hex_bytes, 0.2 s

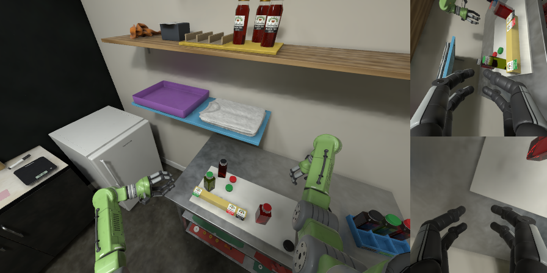R 485 661 437, 1 100 2, -99 0 13, 45, tips 18 -31 147, 18 30 147, -18 31 147, -18 -31 146. L -161 615 403, 87 21 44, -7 95 -31, 14, tips 19 15 147, 18 -15 146, -18 -16 147, -18 15 146. Base. Camera 830, 0 65 76, 100 0 0

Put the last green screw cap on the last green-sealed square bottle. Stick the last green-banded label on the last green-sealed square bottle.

801A778C37F27F4829A3D80080080080080080080080080080080080088690E8E57F88A3867E19800800800800800800800800800800800800800800800
